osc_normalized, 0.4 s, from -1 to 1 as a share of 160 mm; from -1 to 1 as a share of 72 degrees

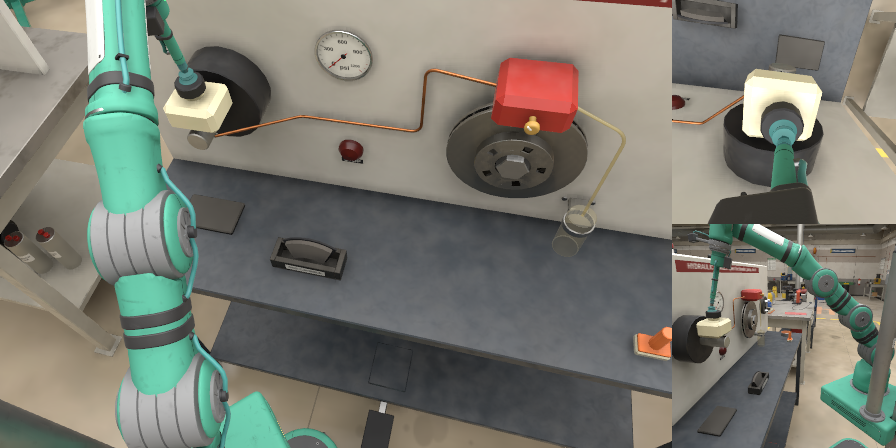R 333 621 1203, 8 21 -98, -89 46 2, 40. Camera 242 -151 1799, 22 51 -83, 86 -50 -8

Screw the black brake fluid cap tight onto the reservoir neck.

[-0.009, -0.021, 0.080, 0.000, 0.000, 0.000, -1.00]
